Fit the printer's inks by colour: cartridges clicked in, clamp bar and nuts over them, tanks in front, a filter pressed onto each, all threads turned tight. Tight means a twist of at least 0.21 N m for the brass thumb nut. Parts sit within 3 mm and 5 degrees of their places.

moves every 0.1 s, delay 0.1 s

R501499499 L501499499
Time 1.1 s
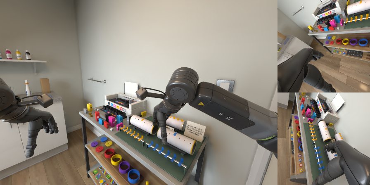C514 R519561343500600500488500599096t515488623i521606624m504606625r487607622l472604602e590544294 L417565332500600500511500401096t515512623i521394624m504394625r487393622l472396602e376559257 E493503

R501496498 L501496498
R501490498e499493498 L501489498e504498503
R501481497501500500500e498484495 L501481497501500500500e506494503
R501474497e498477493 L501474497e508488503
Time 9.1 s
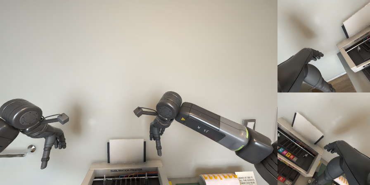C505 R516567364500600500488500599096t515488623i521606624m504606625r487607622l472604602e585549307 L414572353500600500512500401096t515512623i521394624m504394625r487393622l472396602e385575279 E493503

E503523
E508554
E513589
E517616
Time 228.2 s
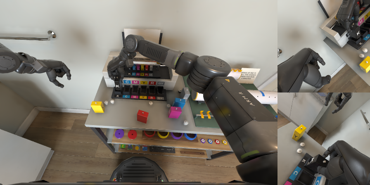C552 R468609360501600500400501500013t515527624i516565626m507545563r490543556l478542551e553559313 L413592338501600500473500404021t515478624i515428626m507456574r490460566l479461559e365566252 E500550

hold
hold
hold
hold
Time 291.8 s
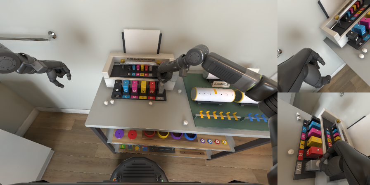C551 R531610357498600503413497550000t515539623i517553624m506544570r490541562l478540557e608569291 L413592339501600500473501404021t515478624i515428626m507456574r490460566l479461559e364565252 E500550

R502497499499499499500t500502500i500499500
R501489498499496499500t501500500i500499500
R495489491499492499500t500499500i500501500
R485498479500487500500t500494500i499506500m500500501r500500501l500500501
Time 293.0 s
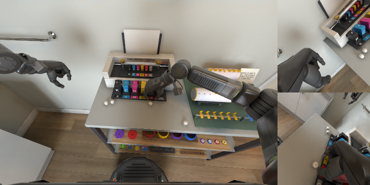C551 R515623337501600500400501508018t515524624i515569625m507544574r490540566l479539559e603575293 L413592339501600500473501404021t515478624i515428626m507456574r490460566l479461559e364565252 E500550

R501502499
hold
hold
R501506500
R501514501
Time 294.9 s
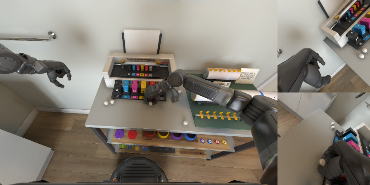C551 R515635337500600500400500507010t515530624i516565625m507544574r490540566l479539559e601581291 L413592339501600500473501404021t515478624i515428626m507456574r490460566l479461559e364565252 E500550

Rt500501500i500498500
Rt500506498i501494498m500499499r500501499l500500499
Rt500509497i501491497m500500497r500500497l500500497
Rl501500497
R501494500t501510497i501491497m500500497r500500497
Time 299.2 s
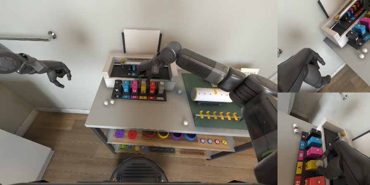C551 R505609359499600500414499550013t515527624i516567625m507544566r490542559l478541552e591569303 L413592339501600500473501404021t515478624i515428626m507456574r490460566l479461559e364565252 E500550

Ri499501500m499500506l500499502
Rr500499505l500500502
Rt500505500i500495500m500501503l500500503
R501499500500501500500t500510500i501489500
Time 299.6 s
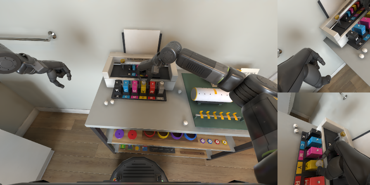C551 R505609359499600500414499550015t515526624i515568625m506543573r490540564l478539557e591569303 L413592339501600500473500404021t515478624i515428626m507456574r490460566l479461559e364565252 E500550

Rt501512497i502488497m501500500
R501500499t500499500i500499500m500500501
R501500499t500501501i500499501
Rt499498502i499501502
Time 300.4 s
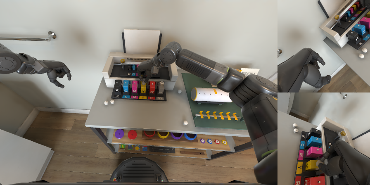C551 R505610359499600500414499551000t515538623i517553624m506544574r490540566l478539559e591569303 L413592339501600500473501404021t515478624i515428626m507456574r490460566l479461559e364565252 E500550

R501507499t500502499m500500499r500500499l500500499
R502511499t501502500i500501500m500500498r500500499l500500499
R502512500t501502500i500499500m500500497r500501498l500500498
R503514500r500501498
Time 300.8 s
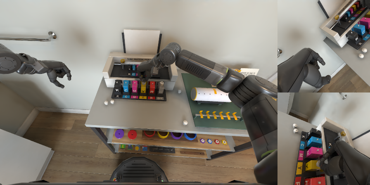C551 R505610359498600501414498551000t515541622i517552623m506544572r490540564l479539558e590570303 L413592339501600501473501404021t515478624i515428626m507456574r490460566l479461559e364565253 E500550

R503516500m500500498r500501498
R503518500l500500499
R503520500499500499500
R503522500m500500499r500500499l500501499
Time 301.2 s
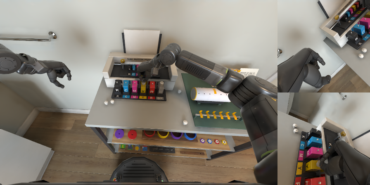C551 R505610360498600502414497551000t514542622i517552624m506544569r490541562l478539556e590570304 L413592339501600501473501404021t515478624i515428626m507456574r490460566l479461559e364565253 E500550

R501501503500500500500m500500498r500500498l501501498
R501501503m500500497
Rr500501498
Rt500503499i500498499m500500498r500501498l500500499
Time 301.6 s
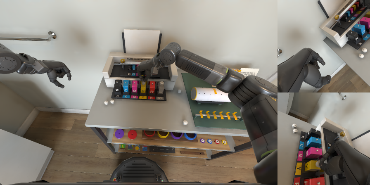C551 R504610360498600502414497551000t515541623i517551624m506544567r490541560l479540554e590570303 L413592339501600500473500404021t515478624i515428626m507456574r490460566l479461559e364565252 E500550

Rt500503499
hold
hold
R502497500499501500500t500501500i500499500
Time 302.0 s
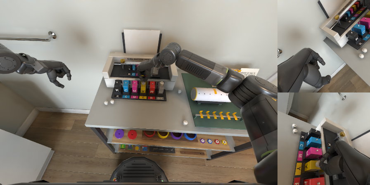C551 R505610360498600502414497551000t515541623i517552624m506544566r490542559l478540553e590570303 L413592339501600500473501404021t515478624i515428626m507456574r490460566l479461559e364565252 E500550

R503489500499504500500t500493501i499508501m500499503r500500502l500500502
R513484500500509500500t500485501i499515501m500500505r500500504l500499503
R528484500500514500500t500484501i499517501m500500504r500498506l500499503
R542488499500517500500i499512501m500500502
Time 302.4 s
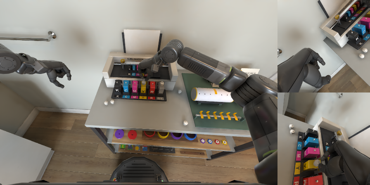C552 R508606359498600502418498558006t515532624i516562625m506544570r490542561l478540556e592569302 L413592338501600500473500404021t515478624i515428626m507456574r490460566l479461559e364565252 E500550

R548491499500519500500m500500502r500498503l500500502
R549493500500520499500m500500502r500500502e529492481
R548493501499520499500m500500502e527491481
R549492501499519500500m500500502l501500502e527491479
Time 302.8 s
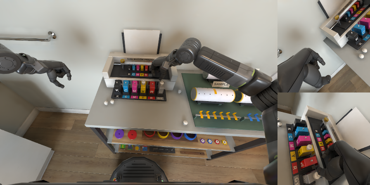C551 R525603360499600502436498577019t515524624i515570626m506544572r490540565l478540558e603566295 L413592339501600500473501404021t515478624i515428626m507456574r490460566l479461559e364565252 E500550

R552492500499517500500m500500502
R555491500500516500500 L501499499
R557491500500516499500
R554497500499517499500
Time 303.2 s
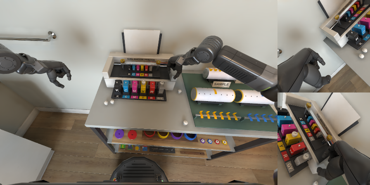C551 R546600360499600501456498590019t515523624i515570626m507544574r490540566l479539559e613563286 L413592339501600500473501404021t515478624i515428626m507456574r490460566l479461559e364565252 E500550

R550506500499518500500
R536522500499518500500
R520538500500517500500
R507549500500514499500e498515498
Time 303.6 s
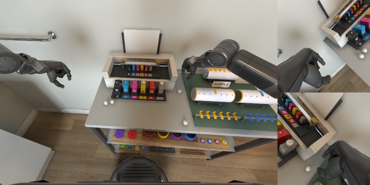C551 R563605360500600500478500598019t515523624i515570626m507544574r490540566l479539559e620563278 L413592339501600500473501404021t515478624i515428626m507456574r490460566l479461559e364565252 E500550

R502549500500509499500e497515499
R500540499
R500528499500501500500
R500515499
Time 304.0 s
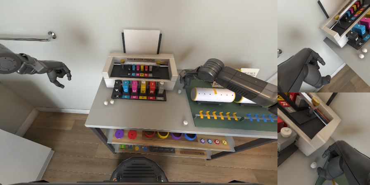C551 R564622360500600500489500599019t515523624i515570626m507544574r490540566l479539559e619569277 L413592339501600500473501404021t515478624i515428626m507456574r490460566l479461559e364565252 E500550

hold
hold
hold
R500506499
R499513500
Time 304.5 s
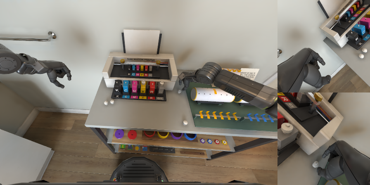C551 R564625360500600500489500599019t515523624i515570626m507544574r490540566l479539559e619571277 L413592339501600500473501404021t515478624i515428626m507456574r490460566l479461559e364565252 E500550

R499519499
R499519500
R500517499
R500513499
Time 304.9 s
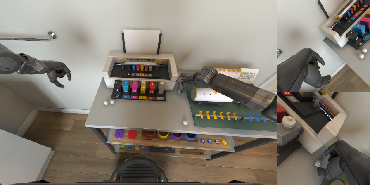C551 R563631360500600500489500599019t515523624i515570626m507544574r490540566l479539559e618573277 L413592339501600500473501404021t515478624i515428626m507456574r490460566l479461559e364565252 E500550

R501507499
hold
hold
hold
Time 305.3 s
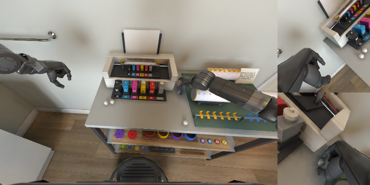C551 R563635360500600500489500599019t515523624i515570626m507544574r490540566l479539559e618575277 L413592339501600500473501404021t515478624i515428626m507456574r490460566l479461559e364565252 E500550

Rt500503500i500496500
Rt500505500i500494500
Ri500494500
Rt500504500i500494500
Rt500504500i501494500
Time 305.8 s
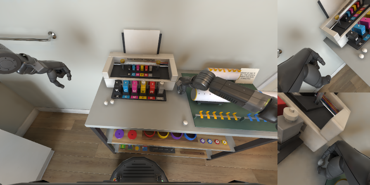C551 R563635360500600500489500599012t515527624i515565626m507544574r490540566l479539559e618575277 L413592339501600500473501404021t515478624i515428626m507456574r490460566l479461559e364565252 E500550

Rt500504500i501494500
R500499500t500502500i500496499
Rt501508498i501491497m500500498r500500498l500500499
Rt501513496i502486495m500500497r500500497l500500497
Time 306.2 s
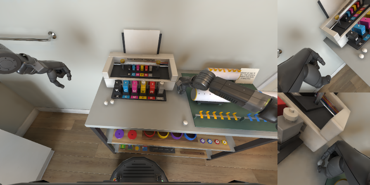C551 R563635360500600500489500599010t515529625i516562626m507544574r490540566l479539559e618575277 L413592339501600500473501404021t515478624i515428626m507456574r490460566l479461559e364565252 E500550

Rt501515495i502486495
R500498499t501516495i502485495m500500497r500500497
R500489499m500500497r500500497l501501498
R501478499t501515496m500500497l501501498
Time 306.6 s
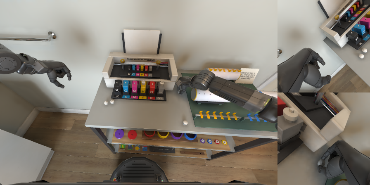C551 R563635360500600500489500599008t515530624i515561626m507544571r490540563l479540557e617575277 L413592339501600500473501404021t515478624i515428626m507456574r490460566l479461559e364565252 E500550

R501464500m500500497r500500497l501501498
R501454500m500500497r500500497l500500498e505480502
R500446500
R499444499m500500497r500501497l500500498
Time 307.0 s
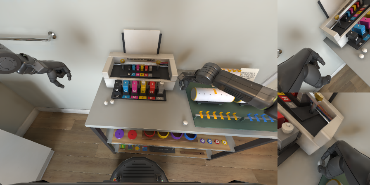C551 R563623360500600500489500599008t515530624i515561626m507544567r491540560l479541554e619570277 L413592339501600500473501404021t515478624i515428626m507456574r490460566l479461559e364565252 E500550

R491447499
R481454499
R464470498m500501498r499501499l500501499
R452488498e477498528
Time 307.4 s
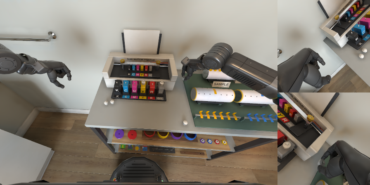C551 R560603360500600500489500599008t515530624i515561626m507544565r491541557l479541552e618564280 L413592339501600500473501404021t515478624i515428626m507456574r490460566l479461559e364565252 E500550

R445500498e471502531
R444503497r500502499l500501499e468504531
R444503497e464506530
R445504497e463506528
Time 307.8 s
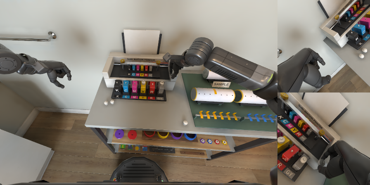C551 R540601360500600500489500599009t515530624i515561626m507545563r490542556l478542551e608564291 L413592339501600500473500404021t515478624i515428626m507456574r490460566l479461559e364565252 E500550

R450509497e464507524
R459516497
R476521498
R492520499
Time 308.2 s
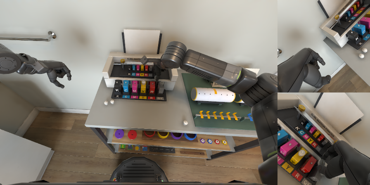C552 R520604359501600500489500599009t515530624i515561626m507545563r490543556l478542551e595566301 L413592339501600500473500404021t515478624i515428626m507456574r490460566l479461559e364565252 E500550

R501514499
hold
hold
hold
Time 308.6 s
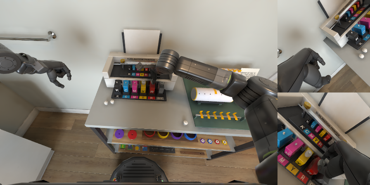C552 R518610359500600500489500599009t515530624i515561626m507545563r490543556l478542551e593570301 L413592338501600500473500404021t515478624i515428626m507456574r490460566l479461559e364565252 E500550

R501500498
R502501498500500499500
R502502498
R502502499
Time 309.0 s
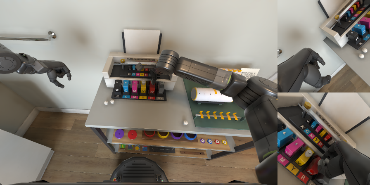C552 R518610358501600500489500599009t515530624i515561626m507545563r490543556l478542551e593570301 L413592339501600500473500404021t515478624i515428626m507456574r490460566l479461559e364565252 E500550

R501502499
R501502499
R501503499
R501504499
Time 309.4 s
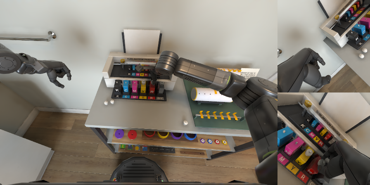C552 R518612358501600500489500599009t515530624i515561626m507545563r490543556l478542551e593570301 L413592339501600500473500404021t515478624i515428626m507456574r490460566l479461559e364565252 E500550

hold
hold
hold
Rt501512497i502489497
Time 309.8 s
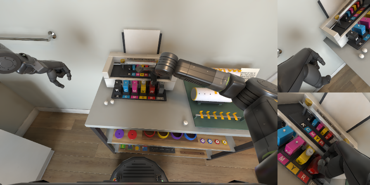C552 R518613358501600500489500599009t515530624i515561626m507545563r490543556l478542551e593571301 L413592339501600500473501404021t515478624i515428626m507456574r490460566l479461559e364565252 E500550

R501498499t500504499i500496499
Rt500499500i500501500
R501497499t500498500
R501495498t500498500i500502500
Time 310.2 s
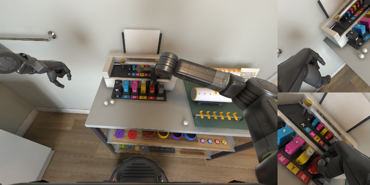C552 R518613358501600500489500599011t515528624i515562626m507545563r490543556l478542551e593571301 L413592339501600500473501404021t515478624i515428626m507456574r490460566l479461559e364565252 E500550

R501492498t500498500i500502500
R501490498t500496500i499506500m500500502r500499501l500499501
R501489498t500497500m500501504r500499502l501498504
R501492499t500499500i500503499m500500505r500498506l500499503
